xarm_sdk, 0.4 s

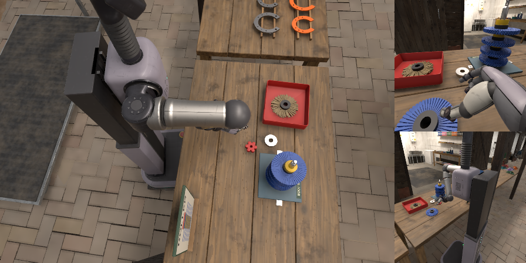R 403 -44 86, 51 54 -67, 73 -68 0, 44, tips 13 1 104, 12 77 105, 5 37 62, -9 34 55. Base. Camera 282 -510 1141, -6 38 -92, 100 -3 -8
arm.set_servo_cartesian([403.5, -43.7, 85.6, 179.6, -48.2, 47.2])
arm.set_gripper_position(459)
arm.move_thumb(13.1, 1.0, 104.2)
arm.move_index(12.3, 77.2, 105.4)
arm.move_middle(5.4, 37.0, 61.9)
arm.move_ring(-8.6, 34.0, 55.3)
base.move(0.0, 0.0, 0.0)

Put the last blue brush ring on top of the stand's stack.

arm.set_servo_cartesian([386.8, 5.4, 61.0, 179.6, -48.2, 54.2])
arm.set_gripper_position(456)
arm.move_thumb(13.0, 1.1, 104.3)
arm.move_index(12.2, 77.1, 105.4)
arm.move_middle(5.4, 37.0, 62.0)
arm.move_ring(-8.6, 33.9, 54.7)
base.move(0.0, -0.2, 0.0)
